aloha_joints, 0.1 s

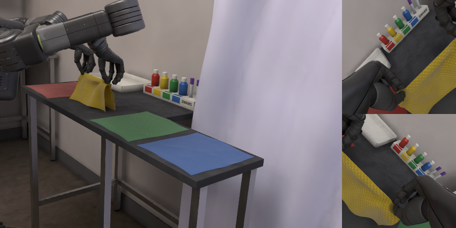R joints 125 38 -109 127 67 -68 83, 451 -85 117, 0 0 -100, 98 22 0, 4, tips 16 43 122, 21 56 125, 5 67 124, -12 59 121, -27 61 110. L joints 96 43 -77 129 60 -89 72, 450 101 117, 1 0 -100, -98 20 -1, 2, tips 16 -43 123, 21 -56 126, 4 -63 124, -12 -55 122, -28 -56 110. Torso joints 193. Base. Camera -351 -1377 445, 63 72 -28, 76 -64 7
[1.677, 0.747, -1.346, 2.243, 1.039, -1.552, 1.252, 0.02, 0.016, -0.043, 0.123, 0.021, -0.056, 0.126, 0.004, -0.063, 0.124, -0.012, -0.055, 0.122, -0.028, -0.056, 0.110, 2.181, 0.671, -1.906, 2.216, 1.173, -1.180, 1.440, 0.04, 0.016, 0.043, 0.122, 0.021, 0.056, 0.125, 0.005, 0.067, 0.124, -0.012, 0.059, 0.121, -0.027, 0.061, 0.110, 0.193, 0.000, 0.000, 0.000]

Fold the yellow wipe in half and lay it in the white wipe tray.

[1.709, 0.740, -1.323, 2.229, 1.066, -1.571, 1.237, 0.00, 0.016, -0.051, 0.119, 0.020, -0.045, 0.122, 0.004, -0.063, 0.124, -0.012, -0.054, 0.122, -0.027, -0.056, 0.110, 2.224, 0.674, -1.898, 2.202, 1.210, -1.177, 1.417, 0.00, 0.017, 0.050, 0.120, 0.020, 0.051, 0.123, 0.005, 0.068, 0.124, -0.012, 0.059, 0.121, -0.027, 0.061, 0.110, 0.193, 0.000, 0.000, 0.000]
